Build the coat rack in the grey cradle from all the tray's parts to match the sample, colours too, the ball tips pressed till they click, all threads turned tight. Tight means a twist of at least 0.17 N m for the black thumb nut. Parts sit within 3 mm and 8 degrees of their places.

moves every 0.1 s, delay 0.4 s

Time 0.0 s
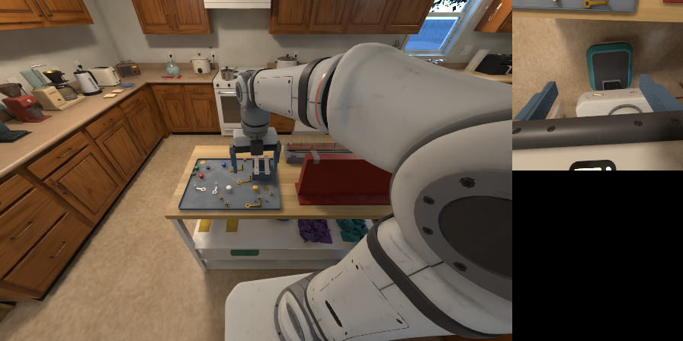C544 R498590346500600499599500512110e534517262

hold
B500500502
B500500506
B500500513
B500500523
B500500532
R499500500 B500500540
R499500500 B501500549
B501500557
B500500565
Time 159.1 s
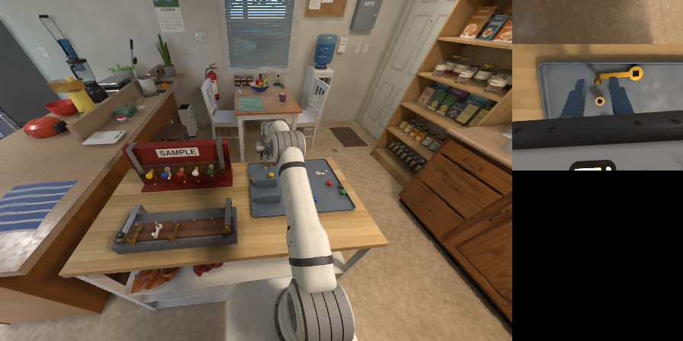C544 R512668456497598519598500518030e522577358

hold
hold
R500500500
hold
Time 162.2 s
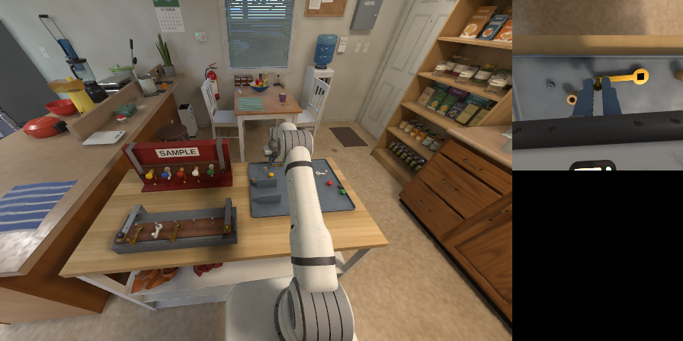C544 R523673453497598519598500518011e528576358

hold
hold
R500500499
hold
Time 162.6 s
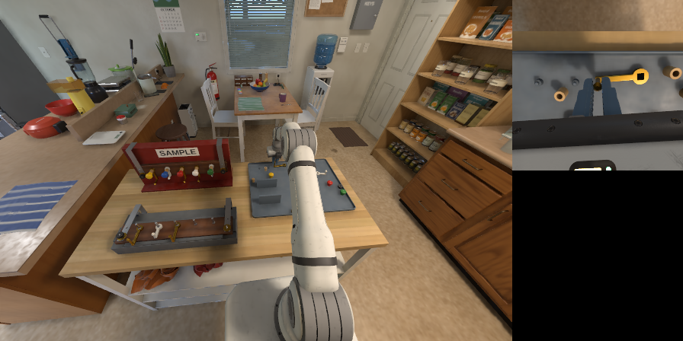C544 R528673452497598519598500518011e530575358

R500500500500500500529
R500500500
hold
hold
hold
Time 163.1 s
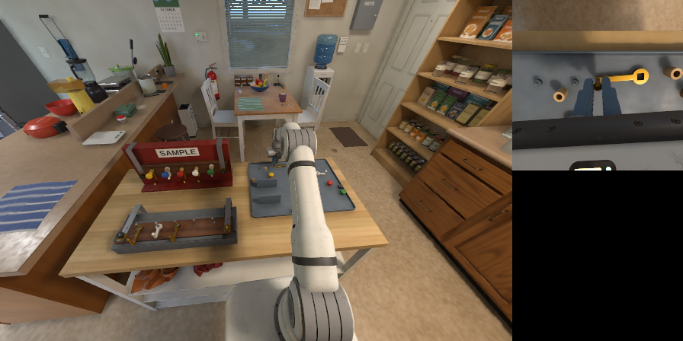C544 R528673452497598519598500518011e530575358

hold
R500499500
R500496500
R500492500
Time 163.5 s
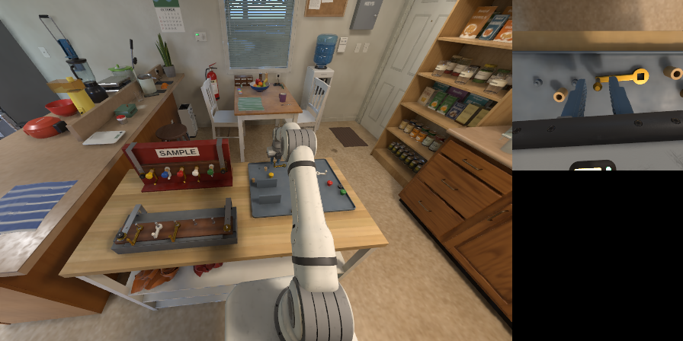C544 R528673452497598519598500518034e530575358

R500487499
R502483499500502500500
R506484500498508500500
R512490502495516500500
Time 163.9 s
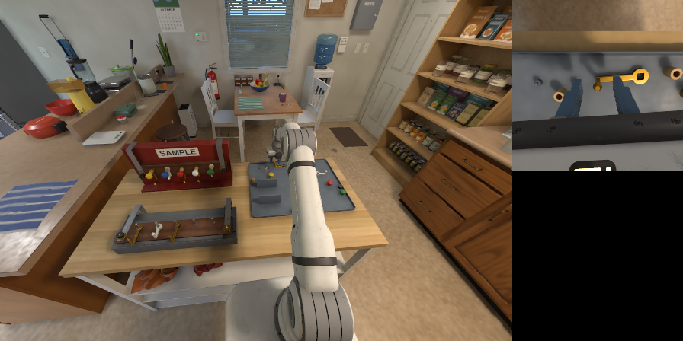C544 R528673452497598519598500518040e530575358

R519496503493528500500
R526500503491536501500
R527501503490538502500
R525503503491535503500
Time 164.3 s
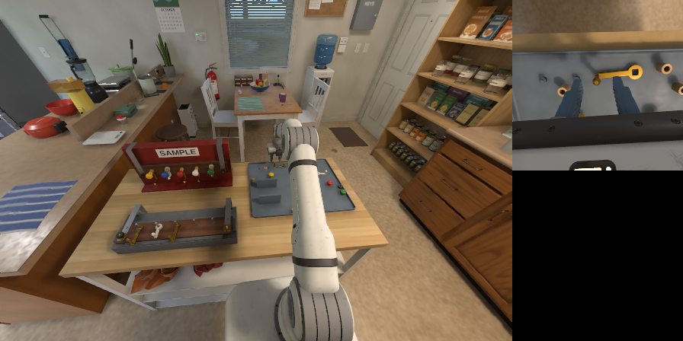C544 R529667453498598518599500514040e531573357

R518503503494527503500
R512502501497517502500
R505500500498508501500
hold
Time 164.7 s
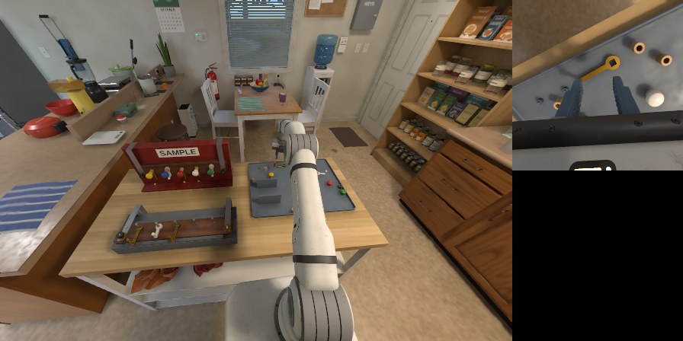C544 R537666454502600508597500475040e534583361

R500500500
hold
R500500500
R500504500
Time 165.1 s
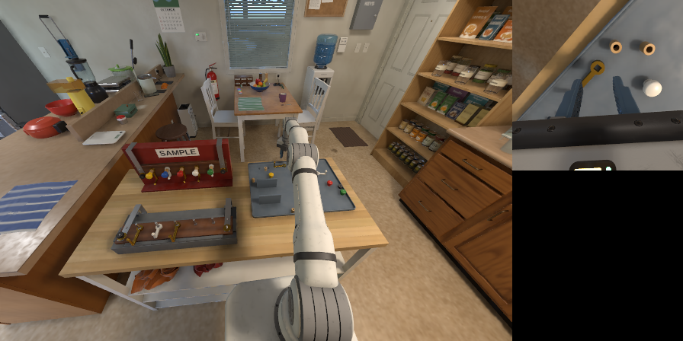C544 R544667455500600499582500443040e537592364

R500510500
R500519499
R500525500
R500527500
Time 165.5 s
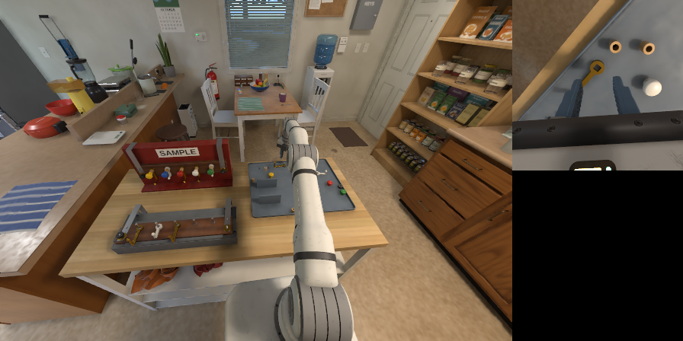C544 R544667455500600499582500443040e537593364

R500523500
R500516499
R500508500
R500507500
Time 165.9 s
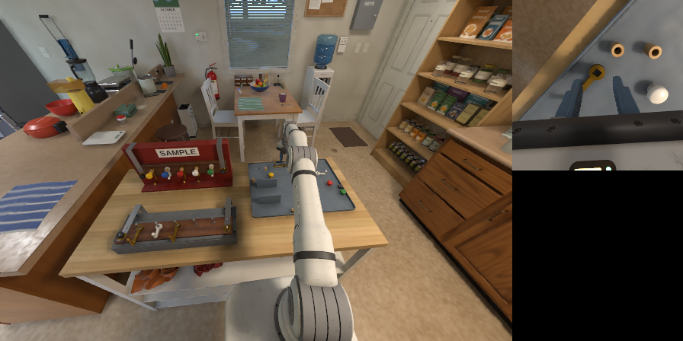C544 R544674454500600499582499443040e537596364

hold
R500506500500500499500
hold
hold
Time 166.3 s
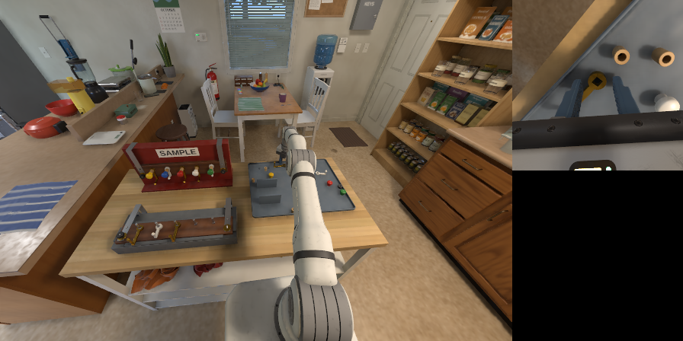C544 R544680455500600499582500443040e538599366

R500501500
R500496500499501499500
R500492501500508499500
R501491501500515500500
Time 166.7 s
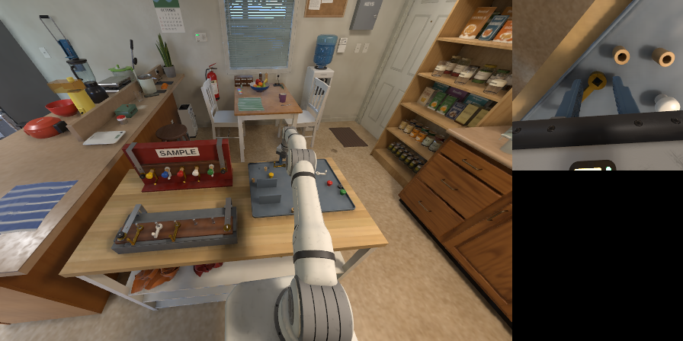C544 R544680455500600500582500443040e538598365

R501494501500519500500
R502499501500519500500
R501499501500512500500
hold
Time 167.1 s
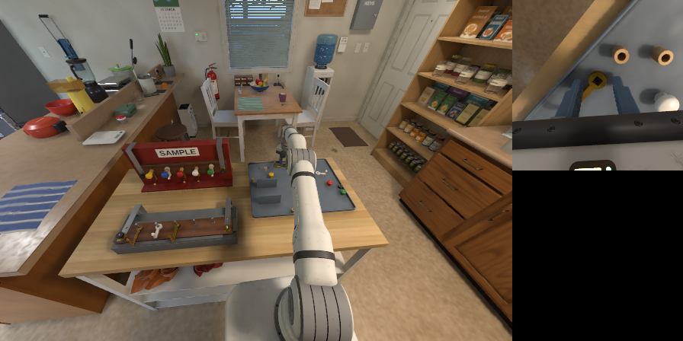C544 R544679454500600499580499440040e537598365

hold
R499500500500500500500
hold
R500500500500500500494
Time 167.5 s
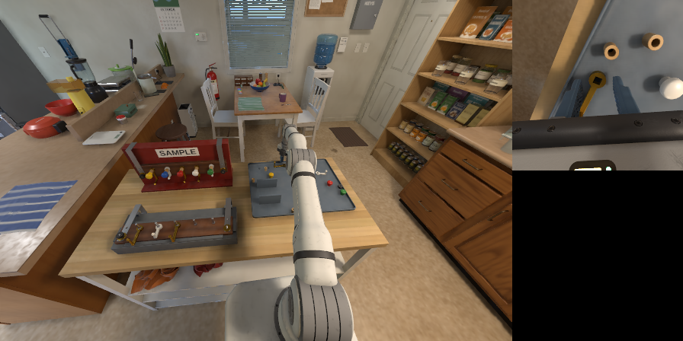C544 R544677455500600499564499423040e538598365

hold
hold
hold
hold
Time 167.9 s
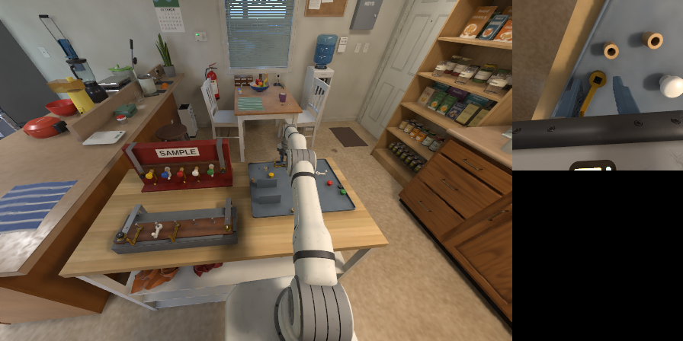C544 R544677455500600499563499422040e538599365

R500502499
R500506499
R500508500
R500508500
R500507500
R500505500
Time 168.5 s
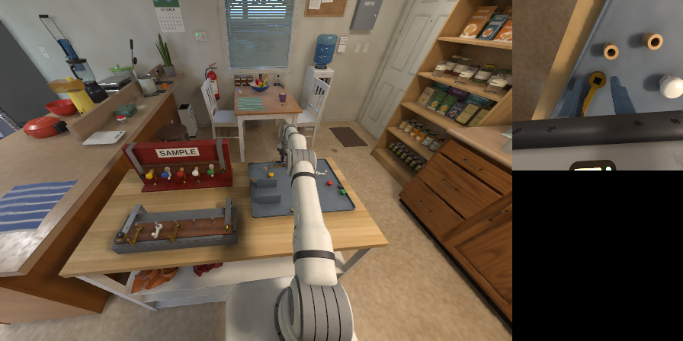C544 R544677455500600499563499422034e538599365

hold
R500500500
hold
hold
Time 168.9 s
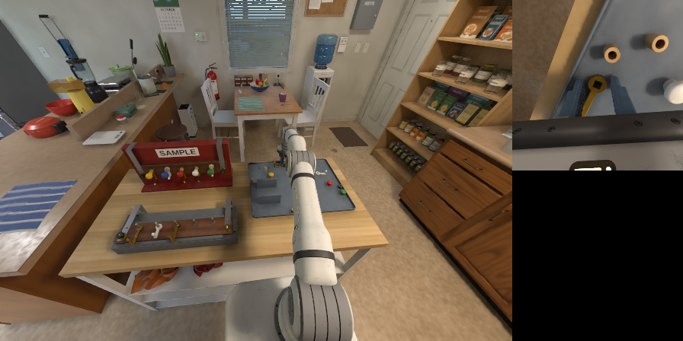C544 R544681455500600499563499422034e538601365

R500500500500500500494
hold
R500500500500500500494
R500499500500500500494
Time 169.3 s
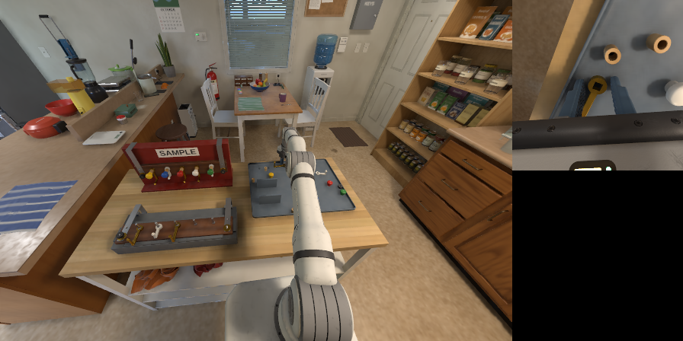C544 R544682455500600499563499422034e538601365

R500499500500500500494
hold
R500499499500500500494
R499494498
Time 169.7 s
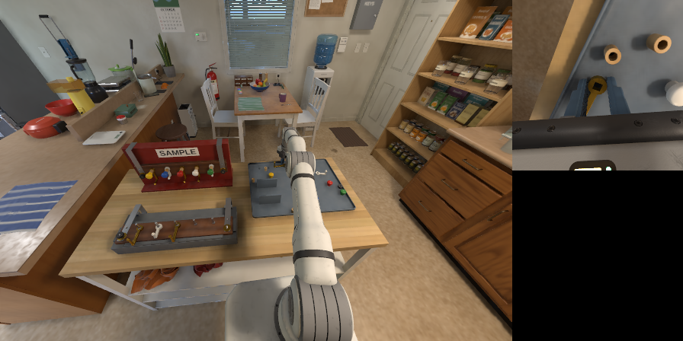C544 R544682455500600499563499422025e538602365

R496487496500499500500
R488474488500495500500
R479463477500491500500
R468454466500488500500
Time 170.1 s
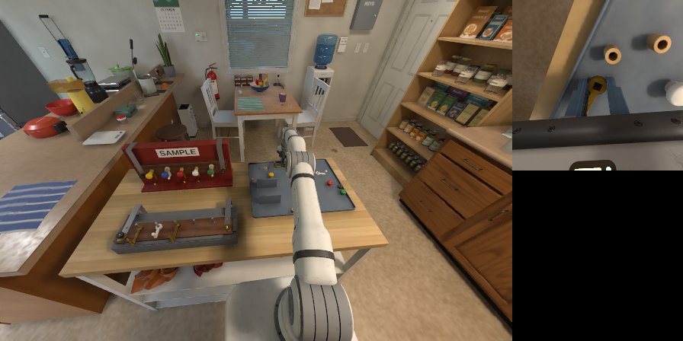C544 R544682455500600499563499422024e538601365

R461454459500485500500
R456458455500483500500
R454464451499482500500
R451475449499481500500
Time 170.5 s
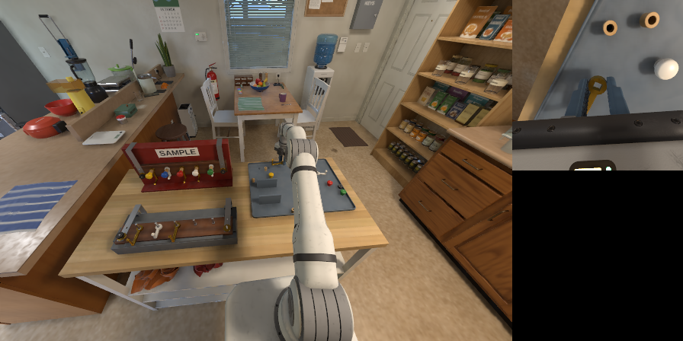C544 R539673450500600499568499427024e535586362

R450486448499481500500
R449494448499480501500
R449498447499480501500
R450500447499480500500
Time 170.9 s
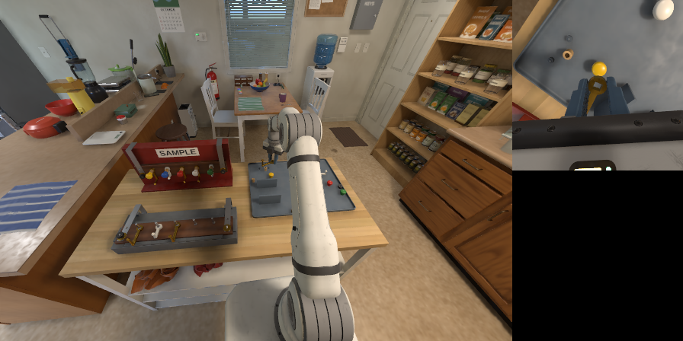C544 R520654430501600500585500447024e526559348

R450500448499480500500
R449500448499480500500
R449500448500481500500
R449500447500481500500
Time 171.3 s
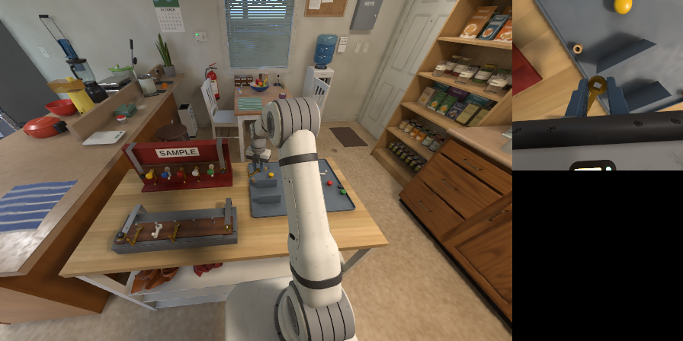C544 R499652408500600500596500473024e517544334

R450500448499480501500
R450500448499480501500
R449499448499480500500
R449500448499480500500
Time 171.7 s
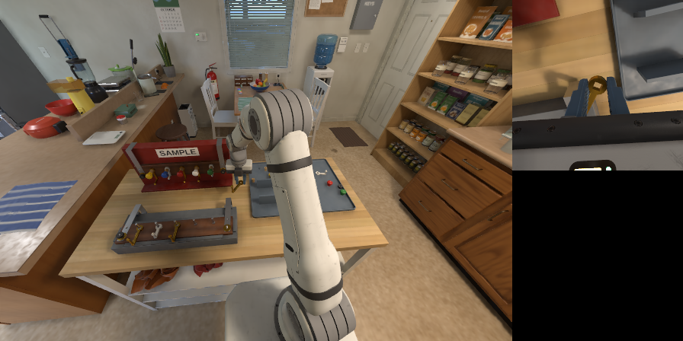C544 R478652387501600500600499501024e508536321

R450500449499481501500
R453501452500482501500
R457501456500484500500
R468502468499488500500
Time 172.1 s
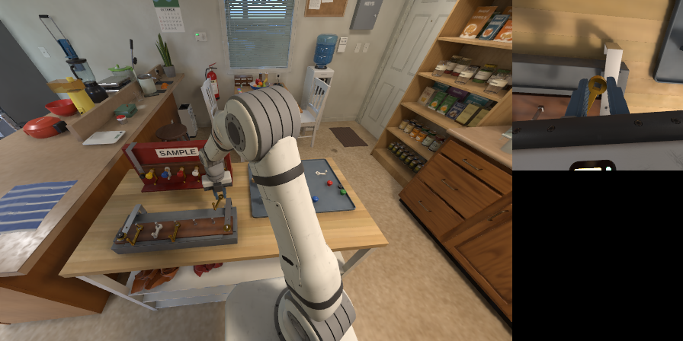C544 R458652365501600500596499529024e500532310

R479502480499492500500
R491501492
R497499497
hold
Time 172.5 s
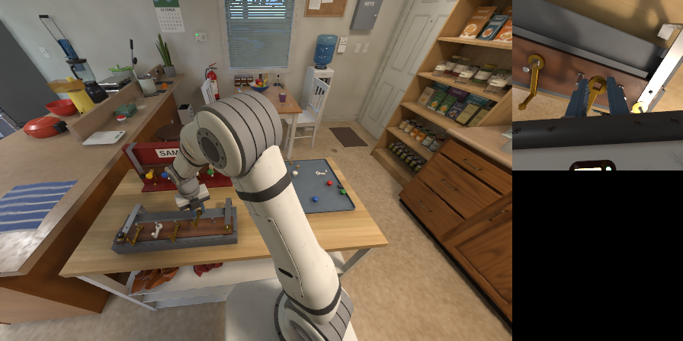C544 R439652346501600500586499552024e492532301

hold
R500504501
R500507501
R500509501
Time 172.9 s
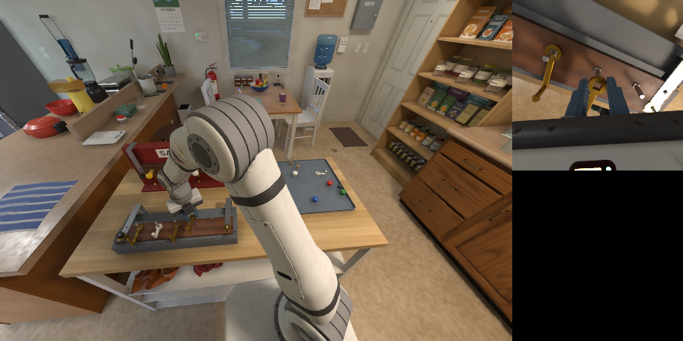C544 R436653342501600500583499556024e489532300

R500510500
R500513500
R500516500
R500518500
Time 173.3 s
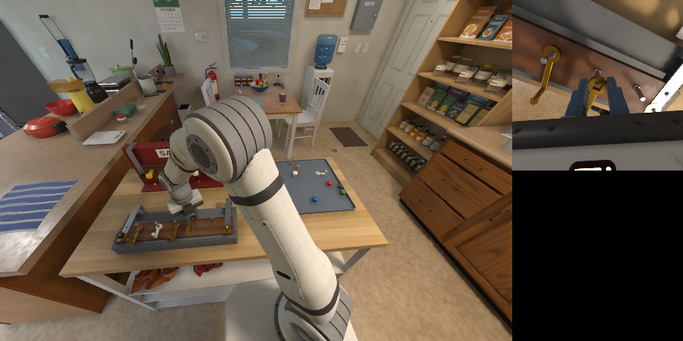C544 R436654343501600500583499556024e489533300

R500518500
R500514500
R500508500
R500503499
